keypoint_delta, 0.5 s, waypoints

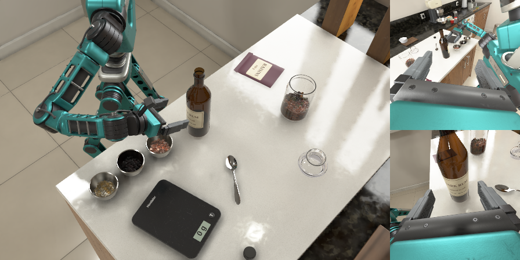R -56 954 742, 72 40 56, 61 0 -79, 94. L -31 695 1288, -12 28 -95, -95 24 19, 94. Camera 1109, 1 81 58, 100 -1 0

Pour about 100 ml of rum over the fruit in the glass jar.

R554525538 L500500500
